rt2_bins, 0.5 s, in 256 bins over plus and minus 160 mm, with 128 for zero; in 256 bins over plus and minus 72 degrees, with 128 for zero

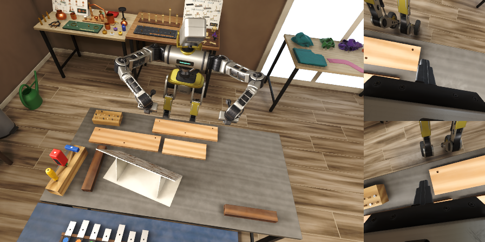R 425 -154 918, -43 -2 -90, -4 100 -1, 0. L 401 327 934, -43 -3 -90, -4 100 -1, 0. Base. Camera 1261 138 1921, -62 -6 -78, -19 98 8

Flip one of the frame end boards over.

0 131 125 55 128 159 131 255 124 134 43 128 159 131 255 128 128 128
